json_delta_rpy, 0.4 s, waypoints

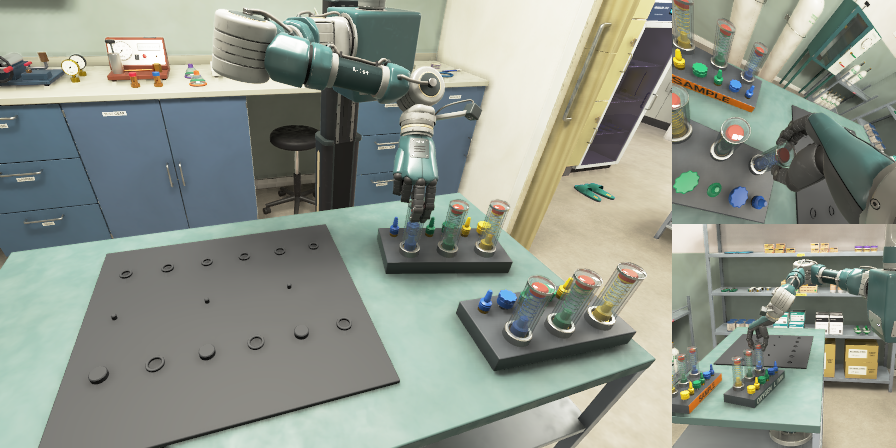R 510 -145 139, 0 1 -100, 86 -51 0, 28, tips 15 26 124, 25 68 125, 6 69 125, -11 42 56, -22 42 51. Base. Camera 952 -562 501, -72 39 -57, 45 89 4

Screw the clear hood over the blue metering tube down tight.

{"arm": {"position": {"x": 0.7, "y": -0.2, "z": 0.4}, "rotation": {"roll": -0.2, "pitch": 0.0, "yaw": -22.2}, "grip": 0.13, "thumb": {"thumb_x": 2.8, "thumb_y": 20.2, "thumb_z": -6.0}, "index": {"index_x": -2.1, "index_y": -9.3, "index_z": -2.2}, "middle": {"middle_x": 0.2, "middle_y": -9.9, "middle_z": -3.8}, "ring": {"ring_x": -0.2, "ring_y": 0.2, "ring_z": -0.2}, "little": {"little_x": 0.6, "little_y": -0.5, "little_z": 0.4}}, "base": {"forward": 0.0, "left": -0.1, "turn_left": 0.0}}
